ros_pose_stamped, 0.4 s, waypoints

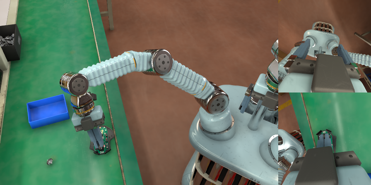R 548 -429 32, 18 44 -88, 65 -72 -22, 6. L 312 -3 212, 0 0 -100, 0 -100 0, 94. Camera 913 -32 833, -58 -37 -73, -53 85 -1
right_pose: {position: {x: 0.5478, y: -0.4295, z: 0.0320}, orientation: {x: -0.914, y: -0.325, z: -0.162, w: 0.181}}
right_gripper: {position: 0.0057}
left_pose: {position: {x: 0.3124, y: -0.0027, z: 0.2119}, orientation: {x: -1.000, y: 0.001, z: 0.001, w: 0.001}}
left_gripper: {position: 0.0940}

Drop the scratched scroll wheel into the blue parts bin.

right_pose: {position: {x: 0.5490, y: -0.4298, z: 0.0350}, orientation: {x: -0.914, y: -0.326, z: -0.162, w: 0.181}}
right_gripper: {position: 0.0000}
left_pose: {position: {x: 0.3127, y: -0.0028, z: 0.2117}, orientation: {x: -1.000, y: 0.001, z: 0.000, w: 0.000}}
